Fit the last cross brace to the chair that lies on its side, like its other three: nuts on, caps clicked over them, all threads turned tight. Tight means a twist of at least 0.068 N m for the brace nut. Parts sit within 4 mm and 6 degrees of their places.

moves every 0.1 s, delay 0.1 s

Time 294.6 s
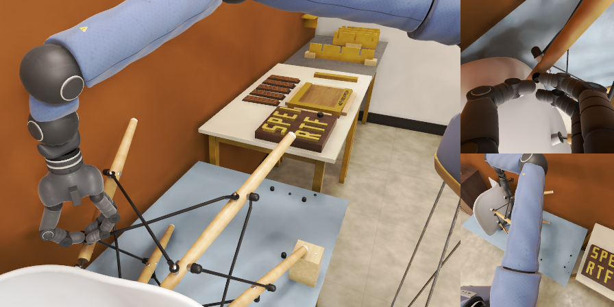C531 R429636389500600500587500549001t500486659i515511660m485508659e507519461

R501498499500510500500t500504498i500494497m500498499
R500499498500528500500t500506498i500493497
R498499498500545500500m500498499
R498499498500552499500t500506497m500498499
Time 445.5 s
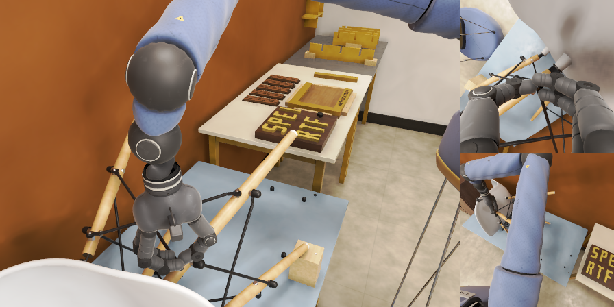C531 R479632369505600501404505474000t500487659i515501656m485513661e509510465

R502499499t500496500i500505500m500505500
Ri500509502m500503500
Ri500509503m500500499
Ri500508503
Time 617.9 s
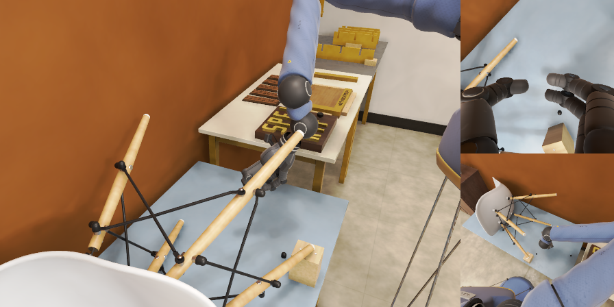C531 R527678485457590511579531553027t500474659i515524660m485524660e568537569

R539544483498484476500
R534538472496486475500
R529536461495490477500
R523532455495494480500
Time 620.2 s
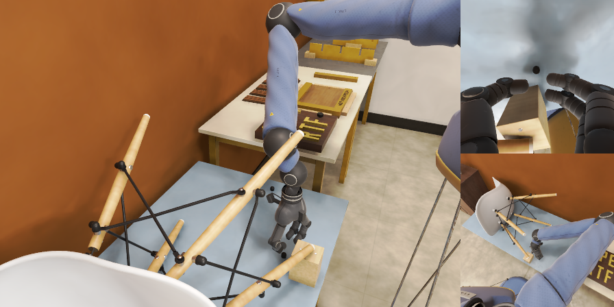C531 R547712460501600498572500569027t500474659i515524660m485524660e548564551

R498522503e508523501
R497524502501499501500e508524501
R498520500e511524503
R500513500
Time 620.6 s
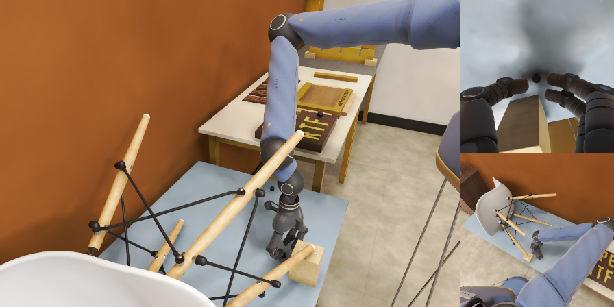C531 R545721461501600500571500570027t500474659i515524660m485524660e551574551

R501506500
hold
hold
hold
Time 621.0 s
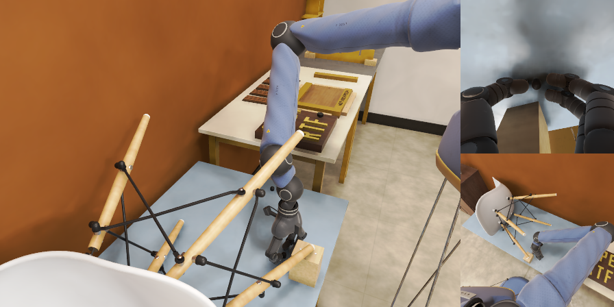C531 R545724461501600499571500570027t500474659i515524660m485524660e552575551

hold
R501500499
R501501499
R501502499
R500502499
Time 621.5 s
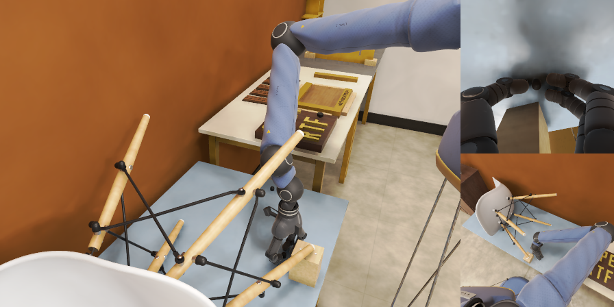C531 R545725461500600499571500570027t500474659i515524660m485524660e552576551

R500502499
R501501499
R501498499
Ri500500501
hold
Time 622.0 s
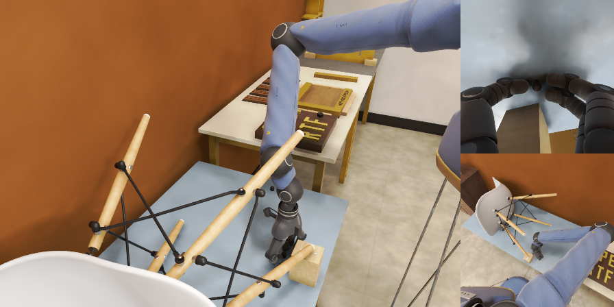C531 R545725461500600499571500570027t500475659i515524660m485524660e552576551

R501499500
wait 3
R501500499t500504500i500496500m500496500
Rt500505500i500495500m500495500
Ri500495500m500495500
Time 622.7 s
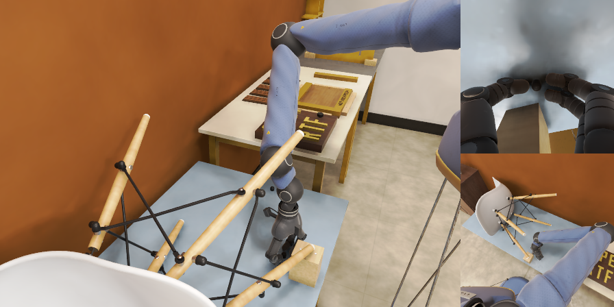C531 R545725461500600499571500570021t500478659i515521660m485521660e552576551

Rt500503500i500495500m500495500
Rt500503500i500495500m500495500
Rt500503500i500495500m500495500
Rt500503500i500495500m500495500
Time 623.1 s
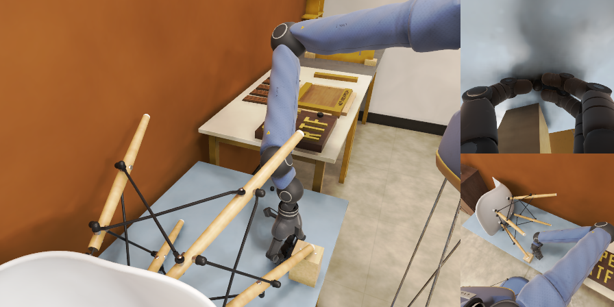C531 R545725461500600499571500570011t500481659i515515660m485515660e552576551

Rt500504500i500495500m500495500
Rt500504500i500495500m500495500
Rt500499500i500501500m500495500
Rt500500499i500499500m500499500
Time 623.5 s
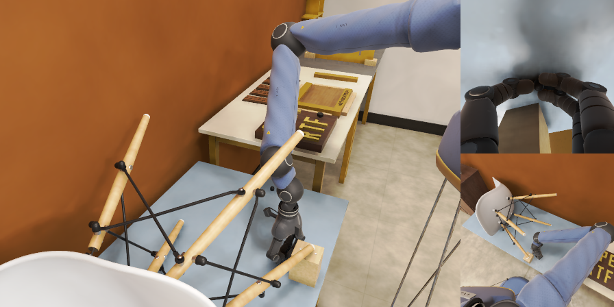C531 R545725461500600499571500570005t500484659i515511660m485511660e552576551

Rt500502499i500498499m500499499
R500499499t500503499
R500494499t500503499
R500489499t500503499
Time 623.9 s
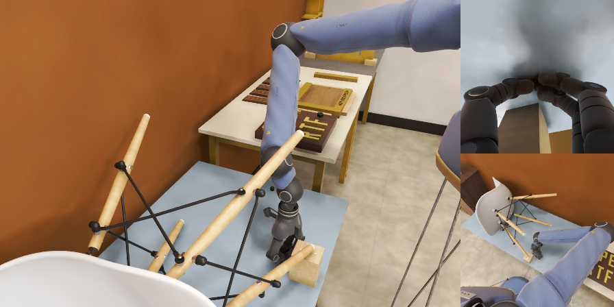C531 R545725461500600499571500570005t500484658i515511660m485511660e552576551

R501485500m500498499
R501484500
R501488499
hold
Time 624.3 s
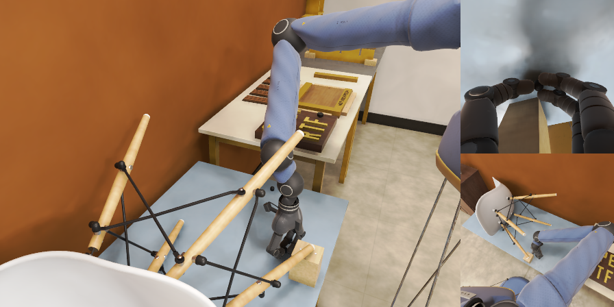C531 R545719461500600499571500570004t500484658i515511660m485511660e553573553

hold
hold
R499491502
R497481506501500501500
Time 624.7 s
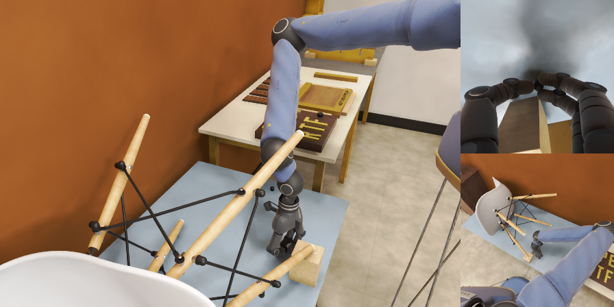C531 R545717462500600500571500570004t500484658i515511660m485511660e553573553

R491472514501501503500
R485467522501502505500e519475523
R477462529502504510500e527472529
R472458532503506515500e534475531
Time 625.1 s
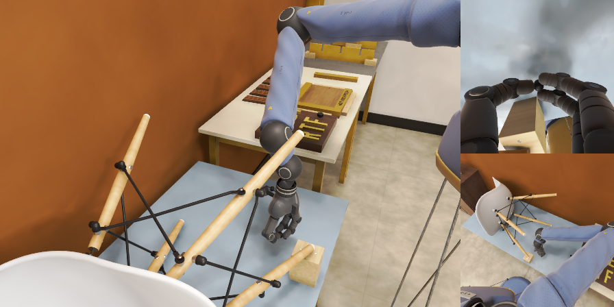C531 R538705470492600501573505568004t500484658i515511660m485511660e560563562

R470456531504507519500e535478529
R467454528504509523500e534481525
R465453521504510524500e528486521
R464451515503510522500e521488515
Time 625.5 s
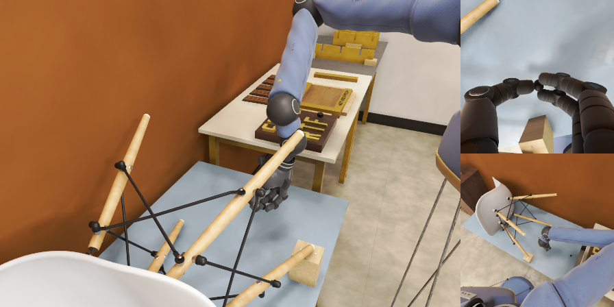C531 R524686483463593509577525559004t500484658i515511660m485511660e573555572

R464448507500510518500
R464447501498510514500
R465445493495511510500
R466444486493511506500e487479494
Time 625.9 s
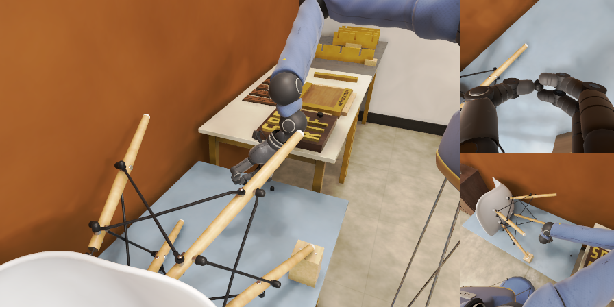C531 R509664484447584512578542547004t500484658i515511660m485511660e576548574

R468445478491511504500e481476490
R471446472490510503500e479475488
R475449467490510503500e476475483
R477450463489510503500
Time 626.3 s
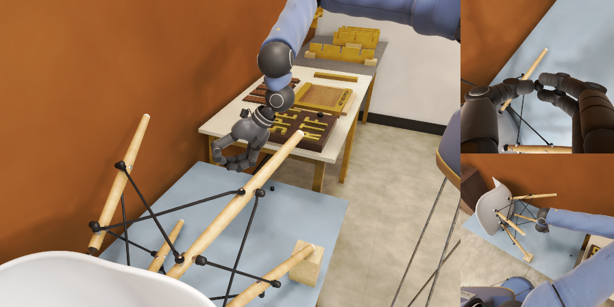C531 R496642474444583508581552528004t500484658i515511660m485511660e566537568

R479452458488511502500
R481455455488510501500
R484457451488510501500e470477472
R486460448487510501500e472478472
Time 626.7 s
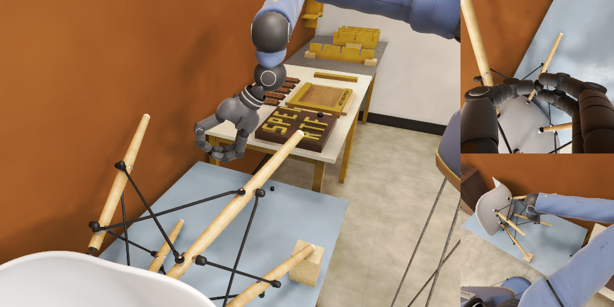C531 R487624456443582502582557506004t500484658i515511660m485511660e553527557

R488463446487509500500e473479470
R489466445487509500500e474483470
R491468442487509499500e473483466
R493471441488508498500e474484465
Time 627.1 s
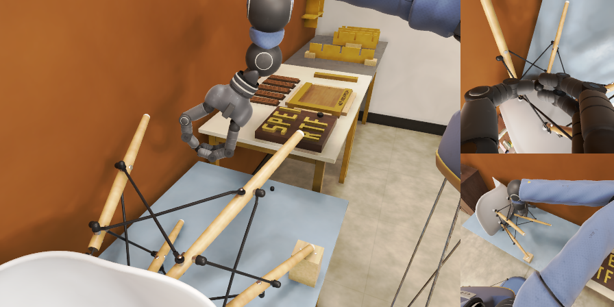C531 R482608429444582493582554481004t500484658i515511660m485511660e540518542

R494476439490507493500e473485461
R495479437492507488500e471485454
R496484437495507482500e470486447
R497489437498507478500e472478440
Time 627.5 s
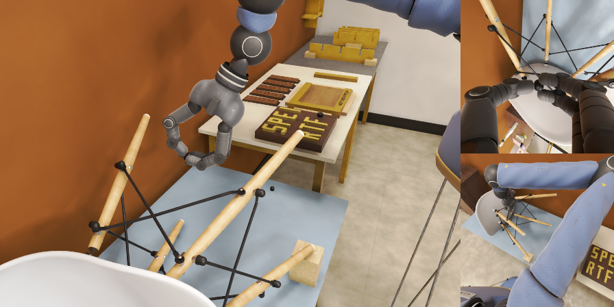C531 R480601407456589490587539468004t500484658i515511660m485511660e527510520

R498496440500507478500e475474433
R499501446503506480500e477483433
R501510451504504481500e479493434
R502522453505502483500e482495433
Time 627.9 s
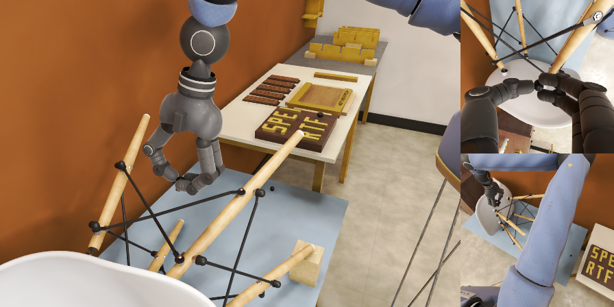C531 R479603384485599495591512461004t500484658i515511660m485511660e516501491

R502531458505501486500e485500436
R502535470504501492500e491500452
R502533483502500496500e496497468
R502526493500500499500e500493483
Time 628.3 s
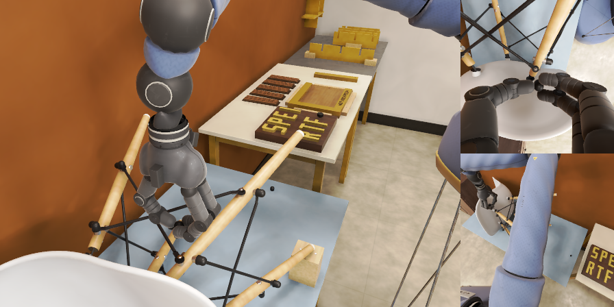C531 R480617371500600501592501460004t500484658i515511660m485511660e512500469

R502517498e499500492
R501508500
R501502499
hold
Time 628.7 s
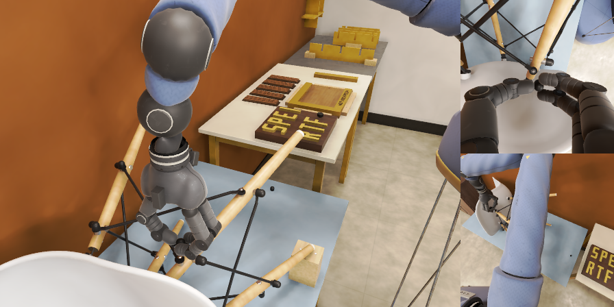C531 R480622370500600500592500460004t500484658i515511660m485511660e512499467

hold
hold
R500503502
R498509505
R497514507
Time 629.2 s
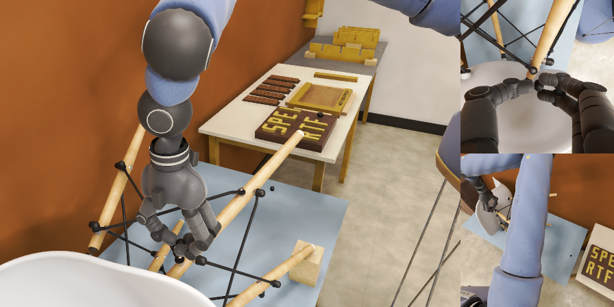C531 R480623371500600500592500460004t500484658i515511660m485511660e512500468

R497516507
R499515505
R501512502
R501506499
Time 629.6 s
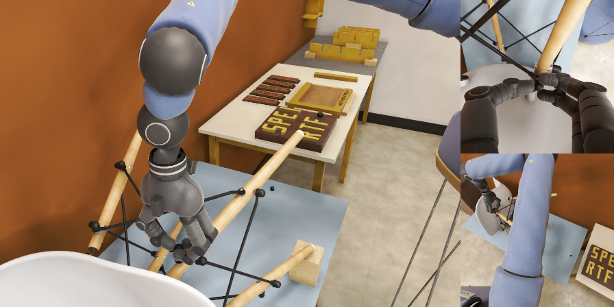C531 R478630374500600500592500460004t500484658i515511660m485511660e511505469

hold
hold
hold
R502499499499499500500
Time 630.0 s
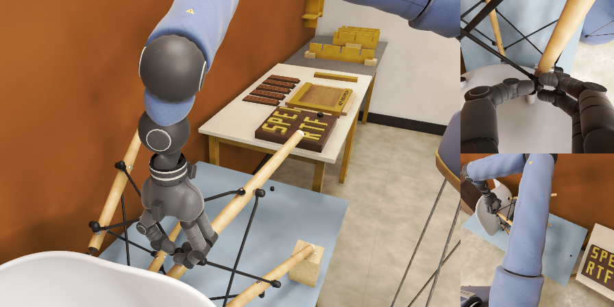C531 R478631373500600500592500460004t500484658i515511660m485511660e511505469

R502501499
hold
R501501499
R501501499
